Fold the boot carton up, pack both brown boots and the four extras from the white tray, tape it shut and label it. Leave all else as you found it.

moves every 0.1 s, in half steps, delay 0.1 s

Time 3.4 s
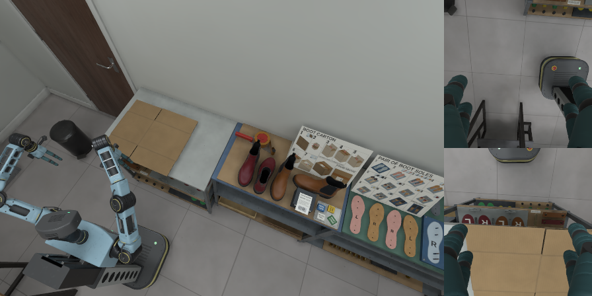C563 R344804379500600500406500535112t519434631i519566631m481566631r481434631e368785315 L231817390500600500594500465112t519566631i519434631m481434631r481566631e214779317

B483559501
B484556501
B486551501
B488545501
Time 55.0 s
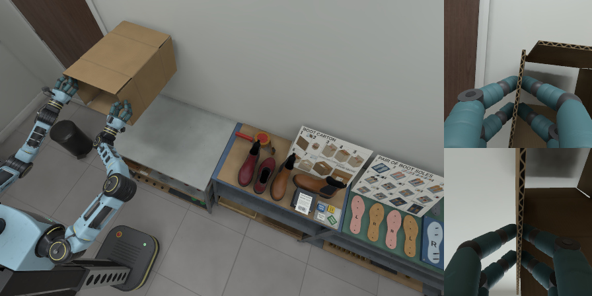C563 R381727420540478589409501541000t519494630i519507630m481506630r481493631e399714309 L309721454537480591591489460000t518509630i519495630m481492630r481505630e243768354

R494496501492498503500 L492496499492498501500
R491496507483496506500 L484496500483496506500
R485498514475494511500 L478498500473494509500
R480500516465492514500 L472500499463492512500
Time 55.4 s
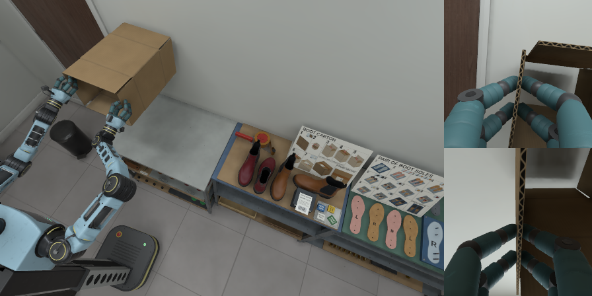C563 R380727421539485591408501540000t519494630i519507630m481506630r481493631e399712309 L308721455536487592592489462000t518509630i519495630m481492630r481505630e240765356

R476502517458488517500 L468504497457490515500
R471506511453488515500e484464500 L463510492453490515500i499525483m499535474r499474483
R468510505453488515500 L460514484451490515500t501478487i499525483m499535474r499474483
R466514500453488515500 L457520476449488516500i499525483m499535474r499474483
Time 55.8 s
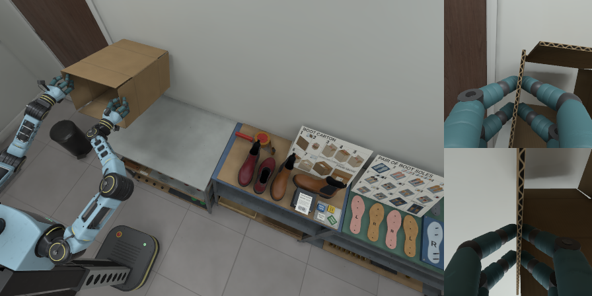C563 R376729424534513593406501534000t519494630i519507630m481506630r481493631e397707308 L302723455531514594595489471000t518509630i519495630m481492630r481505630e238758360

R465518494451488515500 L457522471449488516500i499525483m499535474r499474483
R462520486451488515500 L454526465449488514500i499525483m499535474r499474483
R464522480451488513500 L455530457451488513500i499525483m499535474r499474483
R463522472451488513500 L454532449451488511500i499525483m499535474r499474483e499472510
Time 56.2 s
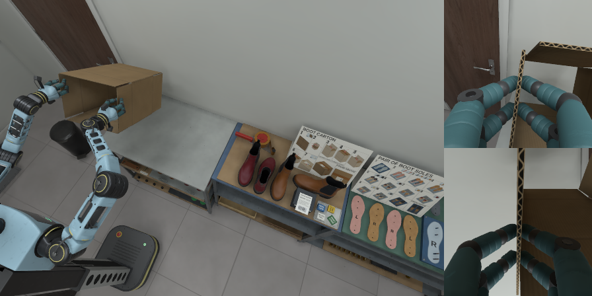C563 R371733424526539588404501528000t519494630i519507630m481506630r481493631e395704309 L295728451523541588597491479000t519509630i519495630m481492630r481505630e239753362

R462522466449488512500 L456532442449486512500i499525483m499535474r499474483
R463520460449488512500 L455530436449486510500
R465518456449488510500 L456528430449486510500
R466516449449486510500 L457526422449486510500
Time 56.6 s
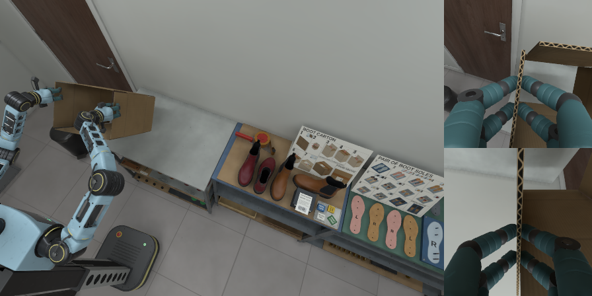C563 R363738418515568572402501520000t519494630i519507630m481506630r481493631e391702311 L286735440512569571599494489000t519508630i519495630m481492630r481505630e238749363

R468514447451488509500e468500520 L461522420449488508500e491466507
R472512447454488507500 L467518421452488507500e457440509
R476508450458490505500 L470518429456488505500e432426503
R480506460468492503500 L474514443466490504500e442434500
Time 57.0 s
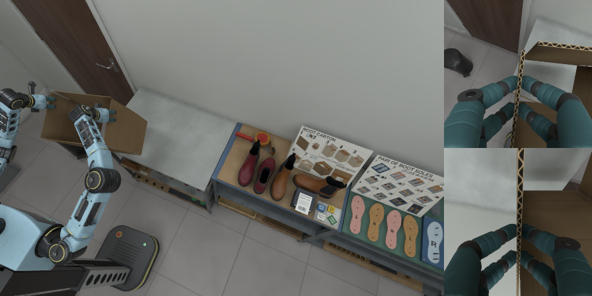C563 R358741410507587550401501512000t519494630i519507631m481506630r481493631e387702313 L280740427504587549600497496000t519508630i519495630m481492630r481505630e232741364

R487504469478494502500 L479512458476492501500e460450498
R494502481488496501500 L489506477486494500500e482468500
hold
L502500496
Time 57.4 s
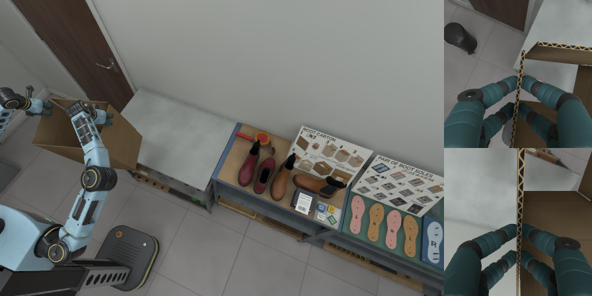C563 R355742405504592539400501509000t519494630i519507631m481506630r481493631e385702314 L277742420501593537600499500000t519508630i519495630m481492630r481505630e226736363

hold
hold
hold
B504501496
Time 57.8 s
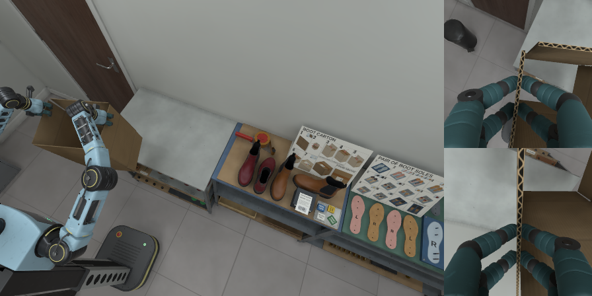C563 R356742405504592538400500509000t519494630i519507631m481506630r481493631e385702314 L277742420501593536600499501000t519508630i519495630m481492630r481505630e226735363

B512502490
B521502484
B529503478
B536503472
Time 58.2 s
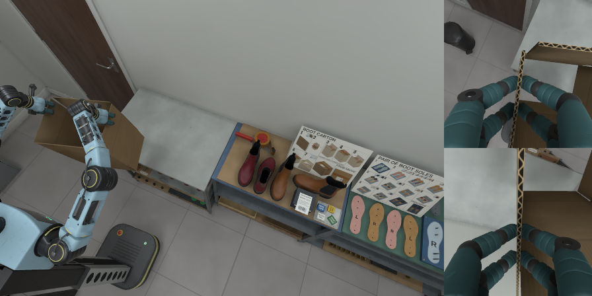C563 R361742408505592538401501512000t519494630i519507631m481506630r481493631e388703318 L283742425503593536600498497000t519508630i519495630m481492630r481505630e232735374

B541504467
R502498496500500500500 B545504464
B548504462
R499494490 B549504462
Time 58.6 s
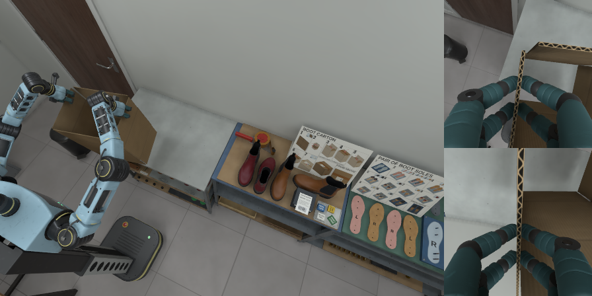C563 R378743418508593537402500521000t519494630i519507631m481506630r481493631e396702324 L302742442506593536599498489000t519508630i519495630m481492630r481505630e244735392

Ri500467477 B548504462
B546504463
B542504466
B537504471
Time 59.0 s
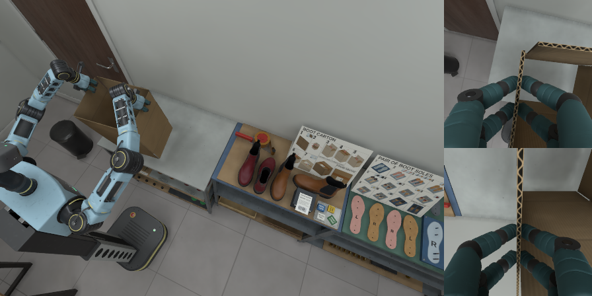C563 R403742428513593536406500533000t519494630i519507631m481506630r481493631e411702333 L331742462510593535597498476000t519508630i519495630m481492630r481505630e270735421

B530503476
B522502482
L495494490500498500500 B514501489
hold
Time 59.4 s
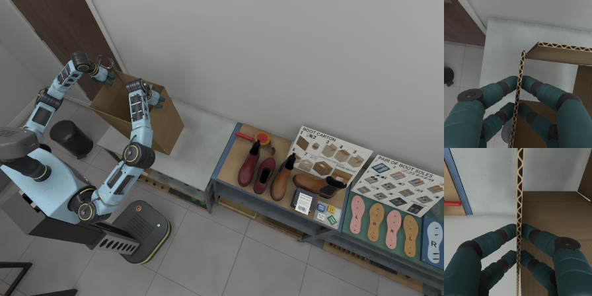C563 R417742432515593535408500539000t519494630i519507631m481506630r481493631e418702336 L347742471512593534595499470000t519508630i519495630m481492630r481505630e281735432

L497494492
L497496494500498500500
hold
hold
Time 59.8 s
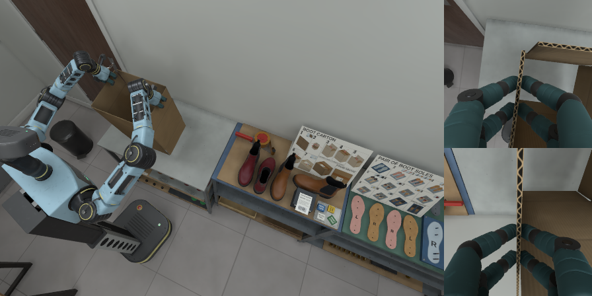C563 R417742431515592535408500539000t519494630i519507631m481506630r481493631e418702337 L347742470512593534595499470000t519508630i519495630m481492630r481505630e281735432

hold
hold
hold
hold
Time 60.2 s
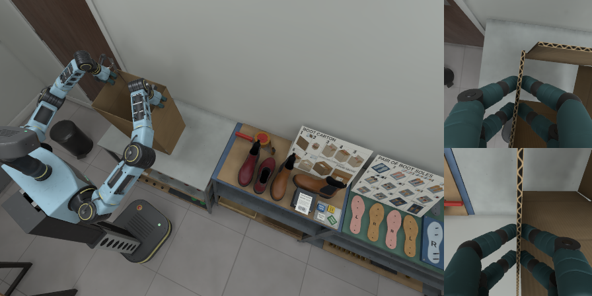C563 R418742432515593535408500539000t519494630i519507631m481506630r481493631e417702337 L348742471512593534595499470000t519508630i519495630m481492630r481505630e282735432

hold
hold
hold
hold
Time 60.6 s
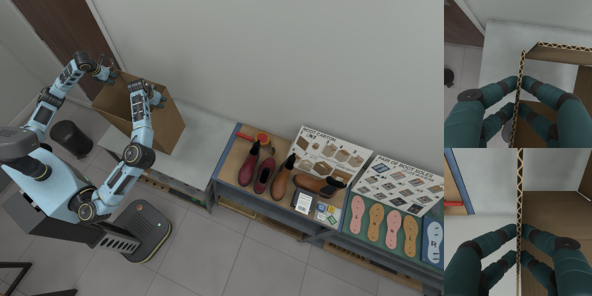C563 R417742432515592535408500539000t519494630i519507631m481506630r481493631e417702337 L347742470512593534595499470000t519508630i519495630m481492630r481505630e282735432

R500504496 L500504496
R499510494498500500500 L499510494496498500500e496494500
R499522494494500503500 L497522494492498503500e492490501
R500534496490500505500 L498534496489498505500e492488501
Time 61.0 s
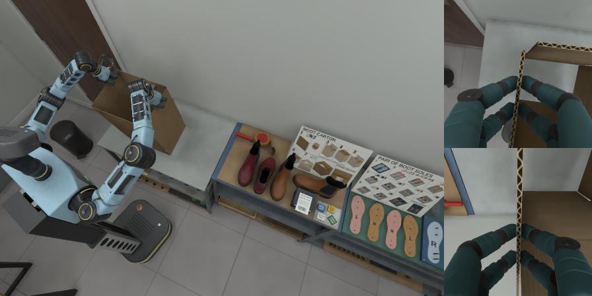C563 R418743432515593534408500539000t519494630i519507630m481506630r481493631e417703337 L348743470512594533595499470000t519508630i519495630m481492630r481505630e280735432

R500546496487500505500 L498546498487498505500e494494501
R500552498487500505500 L500552498485498506500e496496500
R500552498487500505500 L500552498487498505500e496496500
R500548496490500505500 L498548496489498505500e498500500
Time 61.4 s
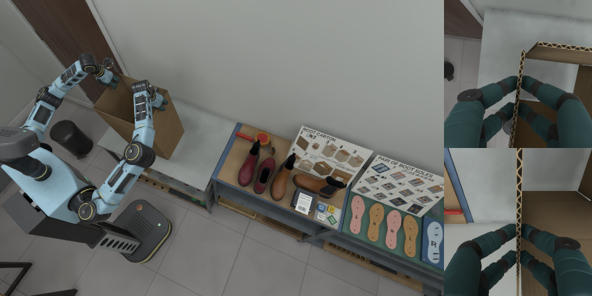C563 R418750432512595528408500539000t519494630i519507630m481506630r481493631e416706340 L347750470508596527595500470000t519508630i519495630m481492630r481505630e279734432

R499538494 L497538494
R499530492 L499530494
R499520492498500500500 L499520494
R499512494t499520489 L500512496498498500500
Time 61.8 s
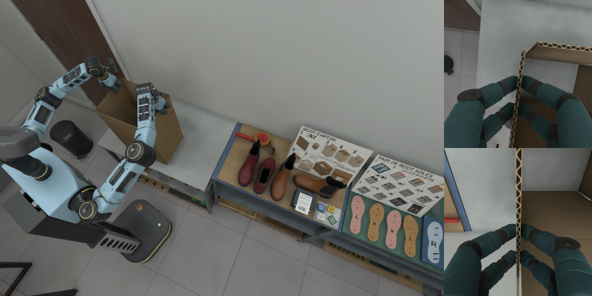C563 R418758432510597524408500539000t519494630i519507630m481506630r481493631e416710342 L347759470506597522595501470000t519508630i519495630m481492630r481505630e277735432

R500506496 L500508496
hold
hold
hold
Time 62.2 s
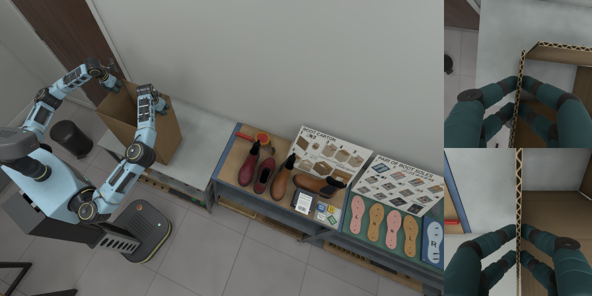C563 R417759432510597523408500539000t518494630i519507630m481506630r481493631e415711343 L347759470506597522595501470000t519508630i519495630m481492630r481505630e278735432

R498504500 L504506498
R494504503 L508508497
R487506505 L515508494
R481508508 L523510489i499525485
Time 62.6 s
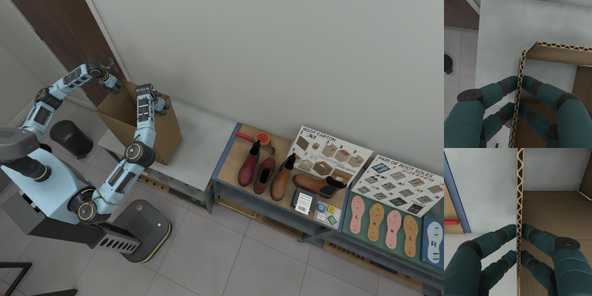C563 R416759432510597523408500539000t518494630i519507630m481506630r481493631e415711343 L348759469506597522595501470000t519508630i519495630m481492630r481505630e279735432

R473510511502500500500 L529512487
R469512513504500500500 L533514486502500498500
R465512514508500497500t500521488i500468477r500529480 L535516486508502497500i499523485
R465512514512500497500t500516491i500475484m500476485r500522486 L535516486513506495500t500482491i500517490m500528482r500480488
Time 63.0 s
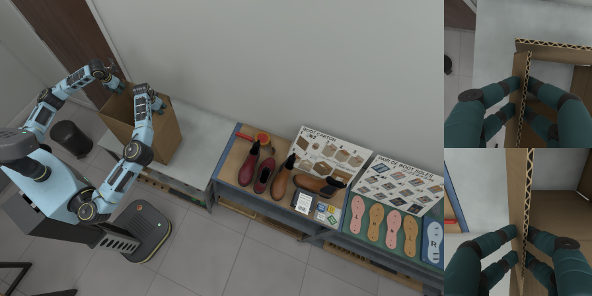C563 R412760434511596524408501539000t518493630i519506630m481508631r481495630e413711345 L353760467506597523595501469000t519510630i519497629m481492630r481505630e282735432

R463512512518500496500t500506498i500491496m500490496r500508497 L534514484519510492500t500493497i500506497m500510495r500493496
R463510510522500496500t500499500i500501500m500500499r500498500e515488486 L534512484523512487500t500501500i500498501m500499501r500501500
R463508508524502497500t500497501i500504500m500501499r500495501 L532510482523512487500t500502499i500496500m500497501r500503500
R465508508522502500500t500494501i500507500m500503498r500491501 L532510482521512488500t500504499i500493500m500495502r500506500
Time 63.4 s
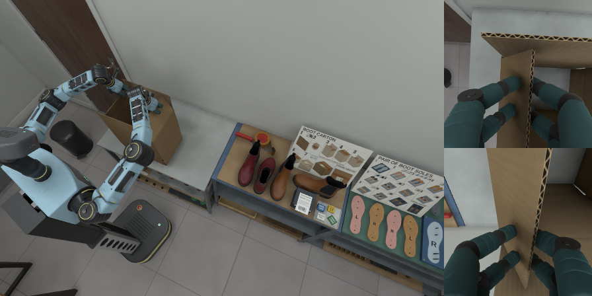C563 R407761436514594532408500539001t518491630i519508631m481513633r481495630e414710344 L358761466511594532593501463002t519513631i519495630m481490629r481507630e282737432

R465510508519502506500t501491501i500510500m500506498r500488501 L532512480515510492500t500506499i500487500m500492501r500511500
R465512510515500512500i500507500m500504498r500492500 L534516482508508495500t500507500i500489501m500492501r500510501
R467514512514500521500t502490499i500509500m500508498r500490500 L536520482504506498500t500507500i500489501m500489501r500510501
R469514511513500527500t501492499m500506500 L536522484502506498500t500505501i500491501m500490501r500508501
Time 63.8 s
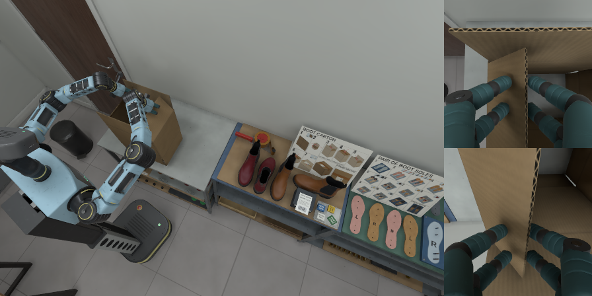C563 R401763438510590542408492539023t518478631i519517631m481519630r481483631e416710342 L363763463517591538591501458022t519521631i519483631m481479631r481517631e283739432

R471514509513500531500t501492499i500507500m500506500r500493500 L536522482502506498500t500504500i500492500m500490500r500508500
R475516509514500535500i500504500m500503501 L532524482500508498500i500495500m500493500
R477520507516500536500t501499500 L528526483500508498500t500502500r500503500
R480522504516500538500t501503500 L525530485500508498500t500503500i500497500m500498500r500503500
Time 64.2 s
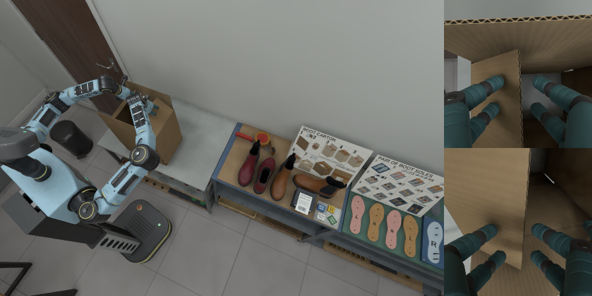C563 R396765440493587549412472538039t519468631i519524631m481524631r481476631e420715340 L369767460519591538589501454033t519524631i519475631m481468631r481525631e286740431

R486518502516500536500t501505500e531538474 L521532488500508498500m500500501
R494510499516500536500t501506500 L519532488500508498500t500504500i500496500m500501500r500504500
R508496495516500533500t500507500 L515530490500510498500m500504500
R517484490513500531500t500505500i500495500m500495500r500505500 L515530490500510498500t500505500i500495500m500502500r500505500
